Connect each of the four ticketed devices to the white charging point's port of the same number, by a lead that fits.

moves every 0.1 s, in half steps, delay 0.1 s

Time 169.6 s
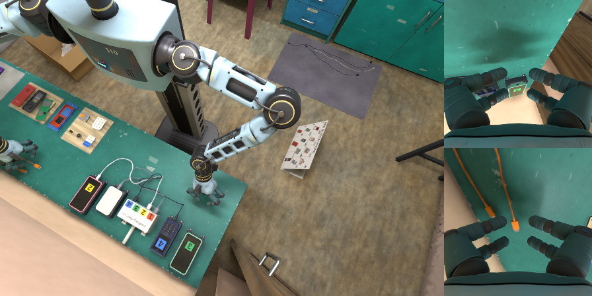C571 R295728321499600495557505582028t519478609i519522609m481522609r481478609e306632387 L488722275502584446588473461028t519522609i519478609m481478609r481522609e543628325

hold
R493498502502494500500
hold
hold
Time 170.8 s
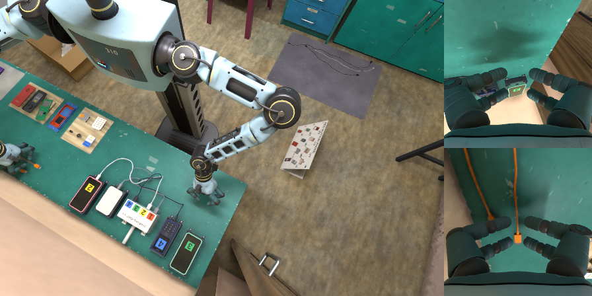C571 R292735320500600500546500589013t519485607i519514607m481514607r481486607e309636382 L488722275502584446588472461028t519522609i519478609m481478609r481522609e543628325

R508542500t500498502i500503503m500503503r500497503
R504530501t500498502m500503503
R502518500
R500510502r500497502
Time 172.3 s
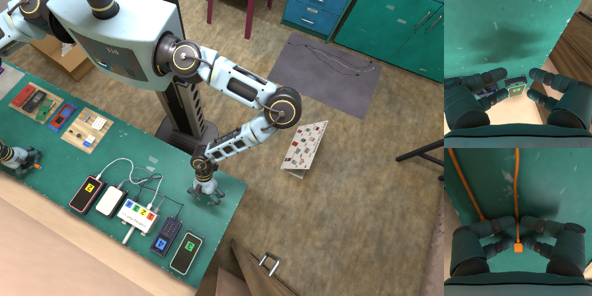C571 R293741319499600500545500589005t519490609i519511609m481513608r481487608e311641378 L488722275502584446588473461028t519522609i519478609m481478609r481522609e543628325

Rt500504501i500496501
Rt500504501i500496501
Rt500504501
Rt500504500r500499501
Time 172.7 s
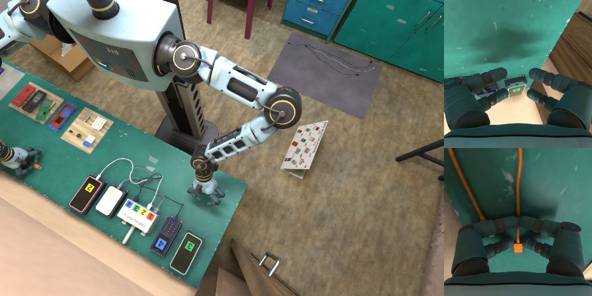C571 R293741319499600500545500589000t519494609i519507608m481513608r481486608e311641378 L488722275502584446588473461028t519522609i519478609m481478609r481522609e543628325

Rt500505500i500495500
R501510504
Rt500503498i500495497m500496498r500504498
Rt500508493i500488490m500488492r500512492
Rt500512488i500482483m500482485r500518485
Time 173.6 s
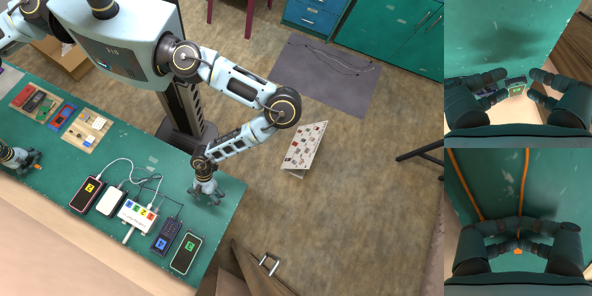C571 R293741319499600500545500589000t519496608i519507608m481506604r481493604e311641378 L488722275502584446588473461028t519522609i519478609m481478609r481522609e543628325

R501494504i500481483
R499492504r500512491e499490498
R500490502t500511492i500484487m500492494r500509494
R500486502t500508494i500487491m500495497r500505497 L501500502
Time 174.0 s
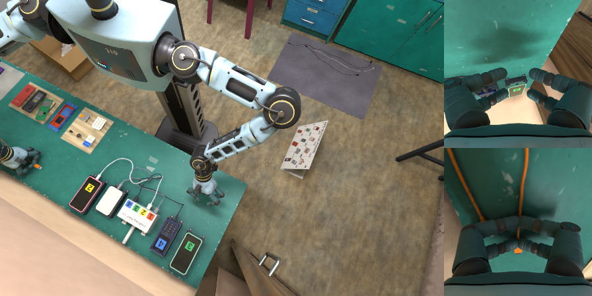C571 R293740319499600500545500589000t519496608i519507608m481506605r481493605e310640379 L488722275503584446588472461028t519522609i519478609m481478609r481522609e543628325

R502480500t500507495i500489493m500497498r500502498
R501474502t500507495r500503498
R501470502
R501474502
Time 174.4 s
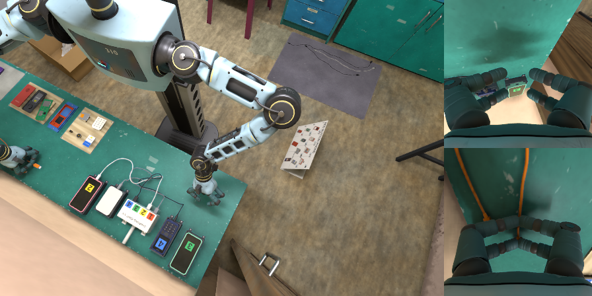C571 R293737319499600500545500589000t519496609i519507609m481506605r481494605e310638379 L488722275502584446588472461028t519522609i519478609m481478609r481522609e543628325

hold
Ri500488492
Rt500508494m500497498
R500498500i500488491m500496498r500503498
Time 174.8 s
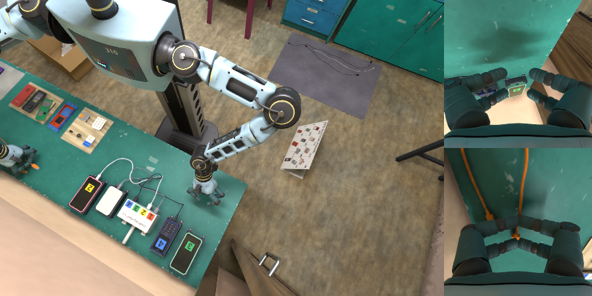C571 R294735319499600500545500589000t519496609i519507609m481506605r481494605e309636381 L488722275502584446588472461028t519522609i519478609m481478609r481522609e543628325

Rt500509493i500487490m500496497r500504497
Rm500495497
R503494503r500505497
R506488501498500501500t500510492i500486489m500495496r500505496
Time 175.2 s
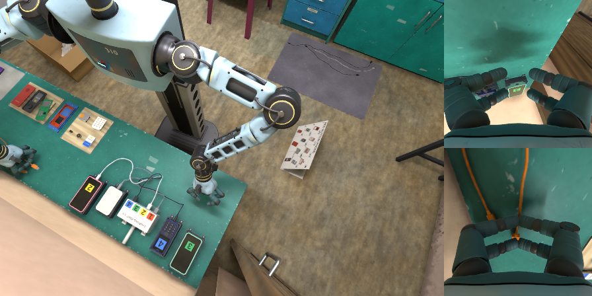C571 R293735319499600500545500589000t519496610i519507610m481506605r481494605e309636380 L488722275502584446588472461028t519522609i519478609m481478609r481522609e543628325

R513472499495502503500m500494496
R519456498493502504500i500485488r500506496
R528442496492502506500
R536434494490502506500t500511491m500494495r500506495
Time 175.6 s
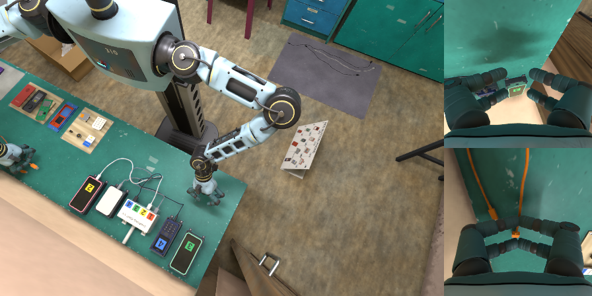C571 R295730318498600498546503589000t519496610i519507610m481505605r481494605e308634383 L488722275503584446588472461028t519522609i519478609m481478609r481522609e543628325

R551436494486500507500i500483486m500492494r500507494
R568442492482500506500t500513489i500482484m500491492r500509492
R589450491478498507500t500514488i500480482m500489491r500511491e492476533
R606456487475498508500t500514487i500480480m500489490r500512490
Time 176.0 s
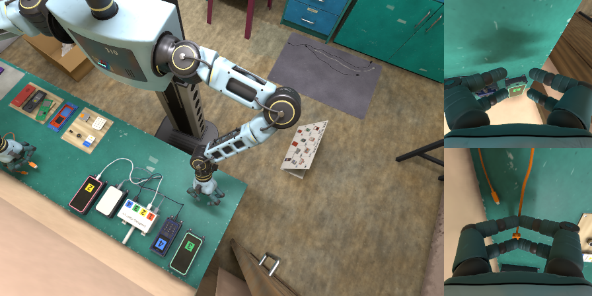C571 R304720317493599490546512588000t519496610i519507610m481505605r481494605e306629389 L488722275502584446588472461028t519522609i519478609m481478609r481522609e543628325

R619462486473496508500
R625466487473496508500t500514487i500479480
R626470491476496505500
R626474500481496502500
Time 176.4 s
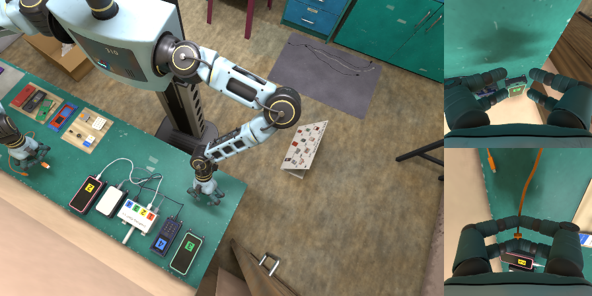C571 R322714314488596475543527586000t519496610i519507610m481505605r481495605e305627393 L488722275503584446588472461028t519522609i519478609m481478609r481522609e543628325

R628482508489496495500
R628490517494498490500
R628494523499498487500e508506457
R629496527501498486500e512508449
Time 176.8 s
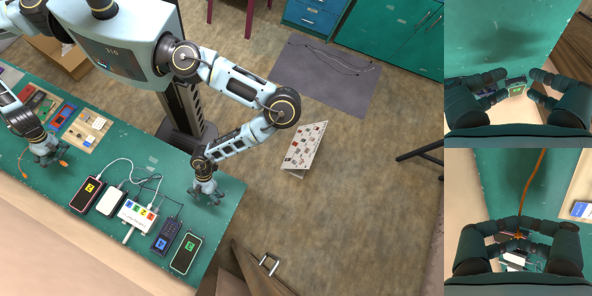C571 R343711315490595469542532585000t519496610i519507610m481505605r481495605e306628389 L488722275503584446588472461028t519522609i519478609m481478609r481522609e543628325

R629496529504498484500e516510444
R629500529506498485500e522516435
R629502529506500485500
R628506531508504485500
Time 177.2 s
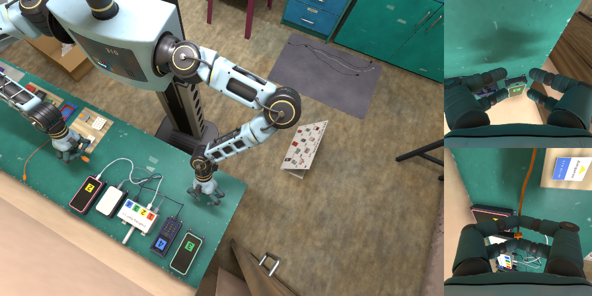C571 R364711319498596470544527585000t519496610i519507610m481505605r481495605e308630380 L488722275503584446588472461028t519522609i519478609m481478609r481522609e543628325

R628510531508506485500
R628514533510508486500
R628514531510508486500
R627514529512508486500
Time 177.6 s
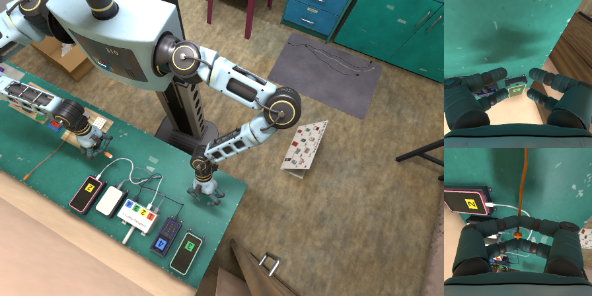C571 R385713324504597475549520585000t519496610i519507610m481505605r481495605e315635367 L488722275503584446588472461028t519522609i519478609m481478609r481522609e543628325

R623514520513508491500
R617514510514508493500
R610514496515508497500
R602514486516506502500
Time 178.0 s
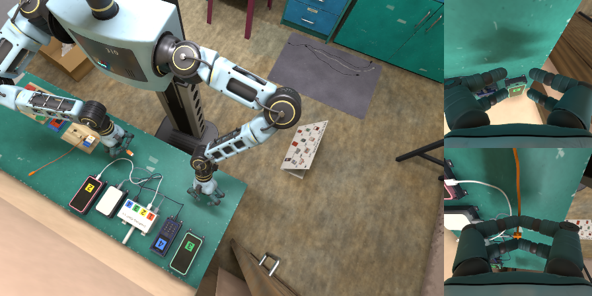C571 R405715327507598482554511584000t519496610i519507610m481505605r481495605e327643355 L488722275503584446588473461028t519522609i519478609m481478609r481522609e543628325

R600514479516506504500
R600514477515504506500
R598514477515506506500
R596516478515506506500
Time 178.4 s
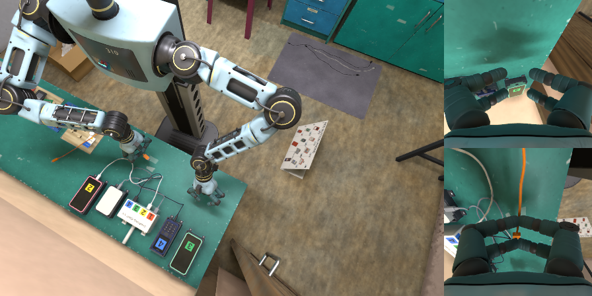C571 R422718324504600491556505583000t519496610i519507610m481505605r481495605e344648345 L488722275503584446588473461028t519522609i519478609m481478609r481522609e543628325

R585520480513504505500
R570526484511504505500
R545536492
R521544499
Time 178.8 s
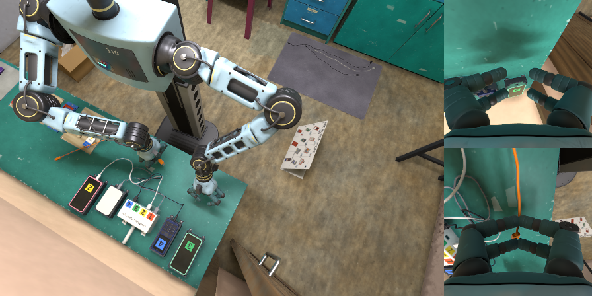C571 R436722320500600499558500581000t519496610i519507610m481505605r481495605e361652340 L488722275502584446588473461028t519522609i519478609m481478609r481522609e543628325

R499550506
R485550513e496514507
R477548517
R477546519500500500500
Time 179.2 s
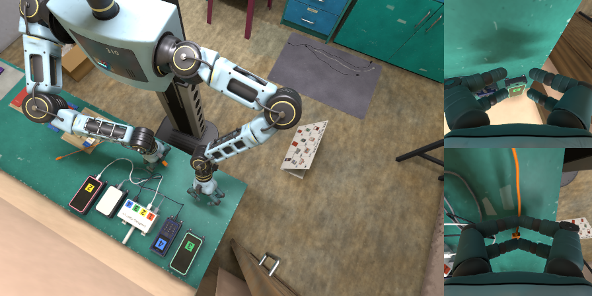C571 R436730321500600500559500581000t519496610i519507610m481505605r481495605e365655341 L488722275502584446588473461028t519522609i519478609m481478609r481522609e543628325

R479542518
R482538514
R485528511
R492518508
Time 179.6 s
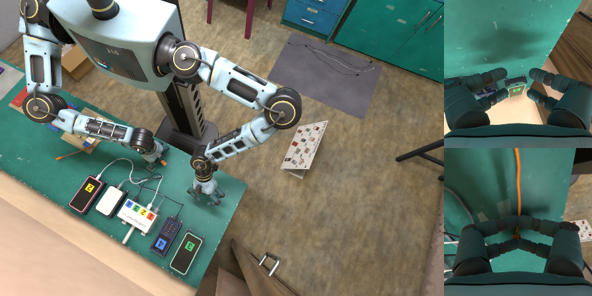C571 R433737323500600500559500581000t519496610i519507610m481505605r481495605e363657343 L488722275502584446588473461028t519522609i519478609m481478609r481522609e543628325

hold
hold
hold
hold
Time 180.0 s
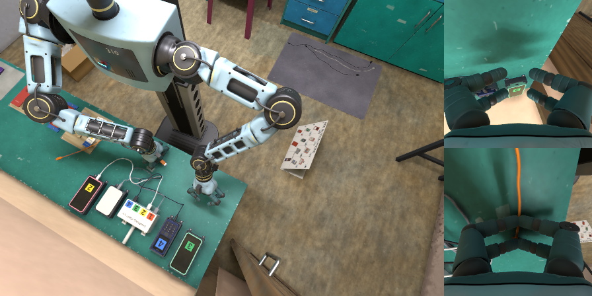C571 R432738324500600500559500581000t519496610i519507610m481505605r481495605e363658343 L488722275502584446588473461028t519522609i519478609m481478609r481522609e543628325

hold
Ri500480481r500511491 Lt500495500i500505500m500505500r500495500
Rt500507492i500488488m500495496r500505496
Rt500495498i500501497m500505502r500495502 Lt500495500i500505500m500505500r500495500
Rt500489499i500509499m500511504r500490504 Lt500498499i500504498m500504498r500496498
Rt500488500i500511500r500490504 Lt500499500i500501500m500501500r500499500
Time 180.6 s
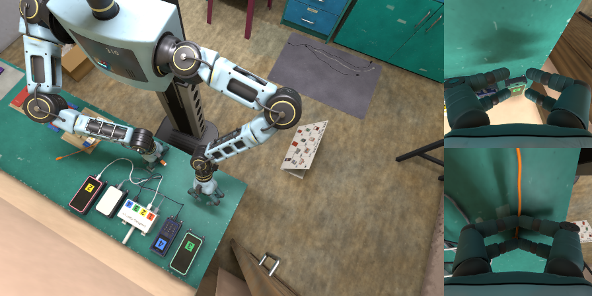C571 R432738324500600500559500581000t519495609i519507609m481506605r481494605e363658343 L488722275502584446588473461019t519517609i519482609m481482609r481518609e543628325

Ri500509501 Lt500497499i500504498m500504498r500496498
Rt500497501i500504501 Lt500500501i500500501m500500501r500500501
Lm500500501
L497498505500498500500
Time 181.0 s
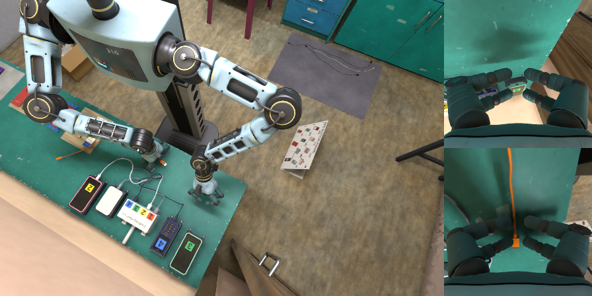C571 R432738324500600500559500581017t519483609i519516609m481515609r481484609e363658343 L488722275502584446588473461014t519515609i519485608m481485608r481515608e543628325

R498494501 L491500510501494502500
R498486501 L476502523506488508500
R498470501 L449506547512472517500
R495458505498502500500 L423508572519458525500
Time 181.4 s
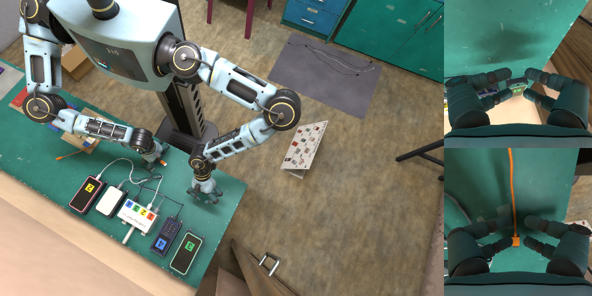C571 R432737324500600500559500581016t519484609i519516609m481516609r481484609e362658343 L486722277503585448590475465016t519516609i519484609m481484609r481516609e543629324

R480452514497510497500 L400510591525444531500
R457456525493522496500 L387512602529434532500e436544423
R424468541489542493500 L379512609531430532500e421552419
R394482556484558490500 L377510610532426528500
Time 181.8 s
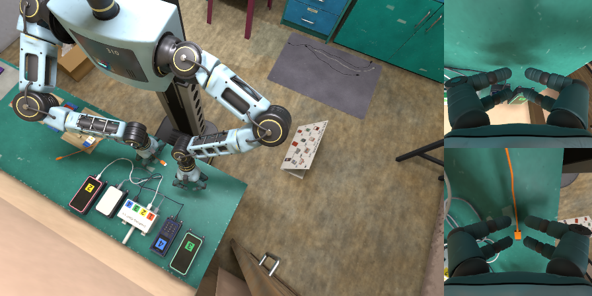C571 R428730326501600497564501577016t519484609i519516609m481516609r481484609e357655343 L470724291502592461600495493016t519516609i519484609m481484609r481516609e536634315

R372492568481570487500 L377510608533424525500
R363496574481576483500 L377510608534424523500
R360496577484580482500 L378510606534422521500
R358496577492580484500 L380510603533422516500
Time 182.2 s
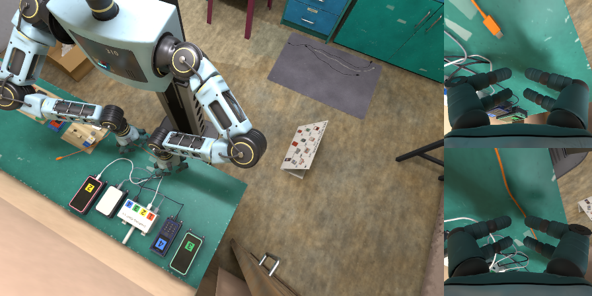C571 R408728335506599485588502547016t519484609i519516609m481516609r481484609e335655354 L450727308501598478594506535016t519516609i519484609m481484609r481516609e521645303

R358496577503580488500e386466649 L389508594532426512500e397568485
R358496577514580491500e404450648 L402508583527436509500
R356494574522580495500 L428506561519452505500
R359492571527580500500 L456504539514470503500
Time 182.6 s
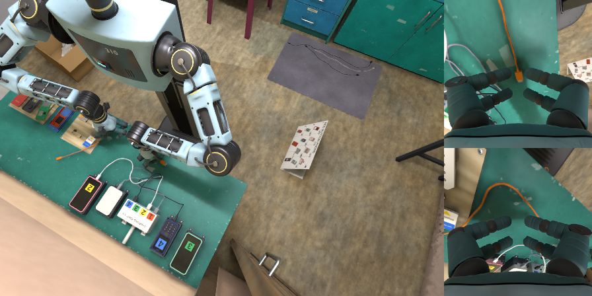C571 R385728347506599484600494504016t519484609i519516609m481516609r481484609e315651378 L432728323501600495572503569016t519516609i519484609m481484609r481516609e504657300

R367492566526576502500
R385494557524566504500
R416496541517550504500 L500500502
R446498526511532505500
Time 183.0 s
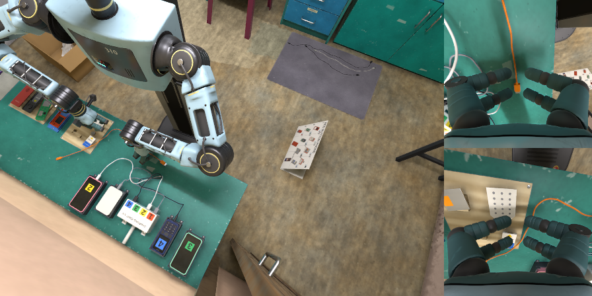C571 R364727358502600496593496463016t519484609i519516609m481516609r481484609e307641399 L428728327500600500565500576016t519516609i519484609m481484609r481516609e499660301

R472498514
hold
hold
hold
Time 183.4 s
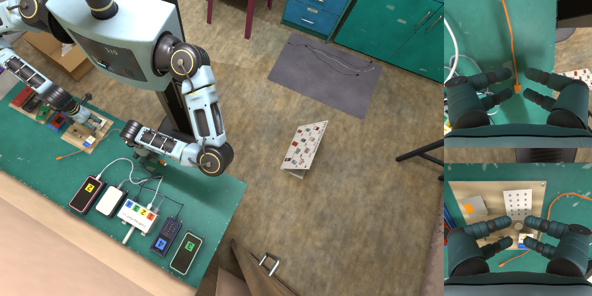C571 R359726360500600499589499454016t519484609i519516609m481516609r481484609e306638405 L428729327500600500565500576016t519516609i519484609m481484609r481516609e499660301

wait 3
R502500500 L504500501
hold
hold
L502500500
hold
hold
R499500496498504501500
R491502486495512503500
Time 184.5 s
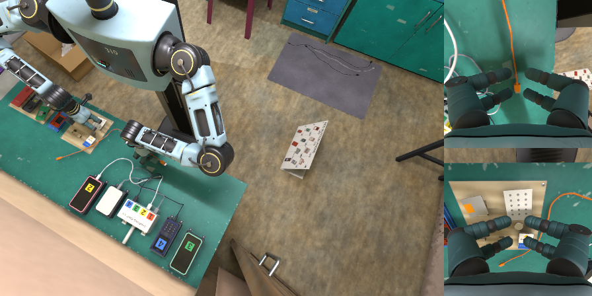C571 R359726360500600499589500454016t519484609i519516609m481516609r481484609e306638405 L428729327500600500565500576016t519516609i519484609m481484609r481516609e499660301

R477504466484526506500
R460506443475540508500
R447508423469554509500
R437508413472562506500
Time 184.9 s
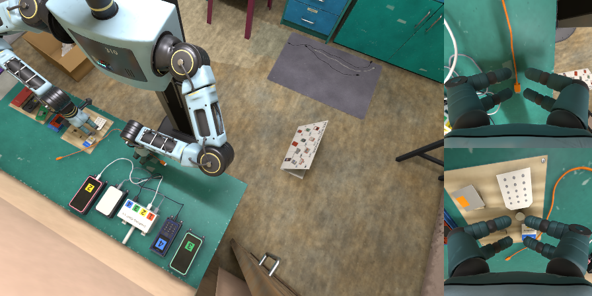C571 R354727353496600491580498441016t519484609i519516609m481516609r481484609e306638405 L428729327500600500565500576016t519516609i519484609m481484609r481516609e499660301

R432508407486566499500e499502469
R430504405502568490500e500500451
R434500408516566485500
R440498416523560483500
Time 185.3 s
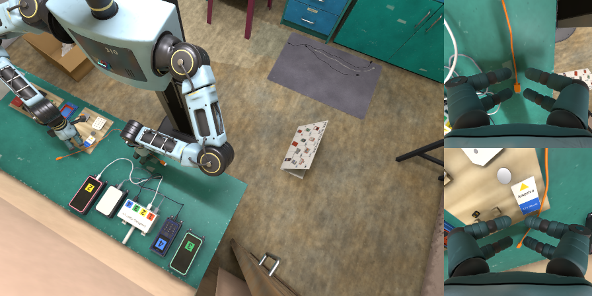C571 R343729339493599488554493416016t519484609i519516609m481516609r481484609e306639401 L428729327500600500565500576016t519516609i519484609m481484609r481516609e499660301

R457496438520544484500
R473496460515528489500
R488496481508516494500
hold
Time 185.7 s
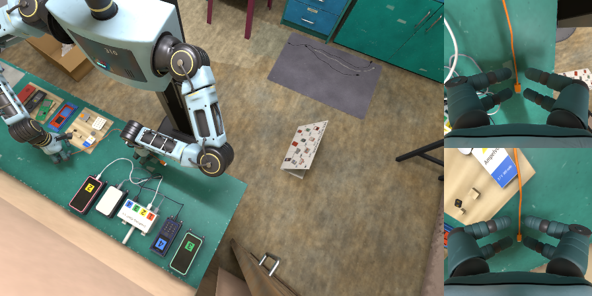C571 R336729329500600500531500405016t519484609i519516609m481516609r481484609e307640392 L428729326500600500565500576016t519516609i519484609m481484609r481516609e499660301

R499498498500502500500
hold
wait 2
R498506500 L505506497500498500500
R492514498 L508516494500494500500
